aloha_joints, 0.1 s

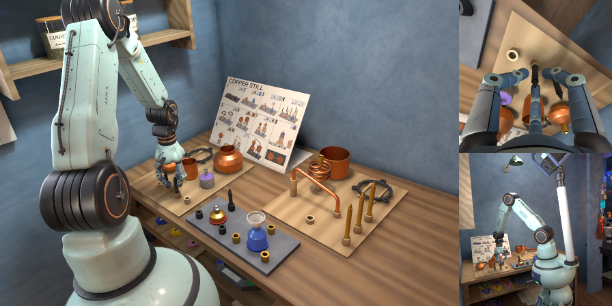R joints 53 32 117 14 27 -67, 240 -350 854, 0 0 -100, 100 3 0, 26, tips 0 -21 146, 18 10 146, -18 11 147. Torso joints 274. Base. Camera -579 149 1472, 64 -59 -49, -71 -70 -8
[0.924, 0.552, 2.047, 0.251, 0.472, -1.177, 0.18, 0.000, -0.021, 0.146, 0.018, 0.010, 0.146, -0.018, 0.011, 0.147, 0.274, 0.000, 0.000, 0.000]

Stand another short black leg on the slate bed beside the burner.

[0.924, 0.551, 2.048, 0.252, 0.472, -1.177, 0.15, 0.000, -0.017, 0.146, 0.014, 0.008, 0.146, -0.014, 0.009, 0.147, 0.274, 0.000, 0.000, 0.000]
